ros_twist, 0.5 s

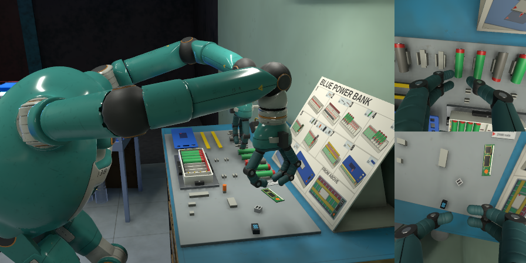R 615 -293 100, 2 -2 -100, 87 49 1, 22, tips 0 -21 130, 12 19 131, -12 19 131. L 567 91 60, -2 5 -100, 22 -97 -6, 22, tips 0 20 146, 12 -19 147, -12 -19 146. Base. Camera 512 -1047 481, -7 94 -32, 100 7 -2

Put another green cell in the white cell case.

right_twist: {linear: {x: 0.000, y: 0.000, z: 0.000}, angular: {x: 0.00, y: 0.00, z: 0.00}}
right_gripper: {position: 0.023}
right_thumb: {thumb_x: 0.000, thumb_y: 0.000, thumb_z: 0.000}
right_index: {index_x: 0.000, index_y: 0.000, index_z: 0.000}
right_middle: {middle_x: 0.000, middle_y: 0.000, middle_z: 0.000}
left_twist: {linear: {x: 0.035, y: 0.022, z: -0.015}, angular: {x: -0.09, y: -0.02, z: 0.01}}
left_gripper: {position: 0.022}
left_thumb: {thumb_x: 0.000, thumb_y: 0.000, thumb_z: 0.000}
left_index: {index_x: 0.000, index_y: 0.000, index_z: 0.000}
left_middle: {middle_x: 0.000, middle_y: 0.000, middle_z: 0.000}
cmd_vel: {linear: {x: 0.000, y: 0.000}, angular: {z: 0.000}}
